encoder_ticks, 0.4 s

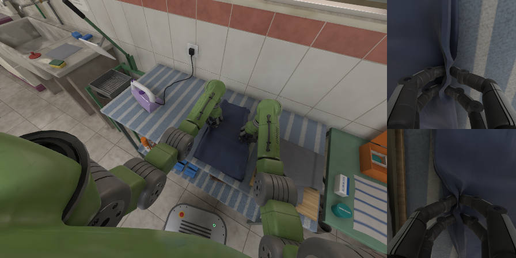R joints -4 1 61 40 47 -126 -38, 560 -156 857, 2 4 -100, 6 100 4, 0, tips 19 4 145, 18 19 144, -18 18 145, -18 2 144. L joints -14 27 33 39 45 -122 -48, 613 55 856, 0 -5 -100, 25 97 -5, 1, tips 18 2 142, 18 -14 143, -18 -23 145, -18 -6 142. Torso joints 711. Base. Camera 102 19 1545, 53 15 -83, 27 -96 0
2003,2059,2739,2507,2578,617,1619,0,19,4,145,18,19,144,-18,18,145,-18,2,144,1891,2353,2428,2493,2559,657,1499,1,18,2,142,18,-14,143,-18,-23,145,-18,-6,142,711,0,0,2048

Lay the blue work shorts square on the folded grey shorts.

2004,2059,2748,2504,2584,605,1625,0,18,29,125,18,-19,123,-18,-22,121,-18,35,116,1891,2353,2435,2491,2562,647,1505,0,18,-16,130,18,17,125,-18,18,123,-18,-36,117,711,0,0,2048
